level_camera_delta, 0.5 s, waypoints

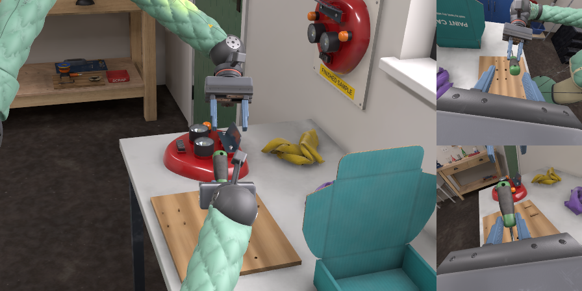R 33 674 1081, -8 35 93, 100 0 8, 26. L 47 586 1205, 3 55 -84, -100 0 -4, 58. Camera 1608, 2 47 88, 100 -4 0

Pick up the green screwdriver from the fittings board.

R518487495510505501474 L500500500
